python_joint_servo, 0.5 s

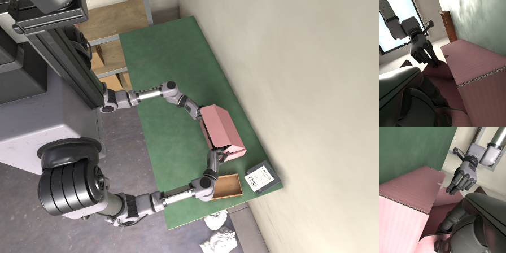R joints -6 4 94 85 -50 -162, 501 -110 119, 94 22 -25, -20 97 11, 0, tips 15 39 124, 21 52 125, 5 52 126, -12 43 55, -28 40 51. L joints -6 4 95 86 -49 -162, 499 112 121, 95 -21 -24, 19 98 -12, 0, tips 14 -37 124, 21 -50 125, 5 -51 125, -12 -43 56, -28 -40 51. Torso joints 634. Base. Camera 267 -379 1057, 10 43 -90, 95 -30 -3
right.servo_j([-0.101, 0.065, 1.644, 1.487, -0.876, -2.829])
right.gripper.move(0.000)
right.move_thumb(0.015, 0.039, 0.124)
right.move_index(0.021, 0.052, 0.125)
right.move_middle(0.005, 0.052, 0.126)
right.move_ring(-0.012, 0.043, 0.055)
right.move_little(-0.028, 0.040, 0.051)
left.servo_j([-0.112, 0.070, 1.654, 1.505, -0.861, -2.833])
left.gripper.move(0.000)
left.move_thumb(0.014, -0.037, 0.124)
left.move_index(0.021, -0.050, 0.125)
left.move_middle(0.005, -0.051, 0.125)
left.move_ring(-0.012, -0.043, 0.056)
left.move_little(-0.028, -0.040, 0.051)
torso.move(0.634)
base.move(0.000, 0.000, 0.000)

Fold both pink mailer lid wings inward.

right.servo_j([-0.100, 0.064, 1.642, 1.488, -0.877, -2.829])
right.move_thumb(0.018, 0.056, 0.118)
right.move_index(0.020, 0.046, 0.122)
right.move_middle(0.005, 0.038, 0.118)
right.move_little(-0.028, 0.041, 0.051)
left.servo_j([-0.190, 0.096, 1.749, 1.509, -0.855, -2.790])
left.gripper.move(0.005)
left.move_thumb(0.015, -0.033, 0.124)
left.move_index(0.021, -0.054, 0.125)
left.move_middle(0.005, -0.056, 0.125)
left.move_little(-0.027, -0.039, 0.051)
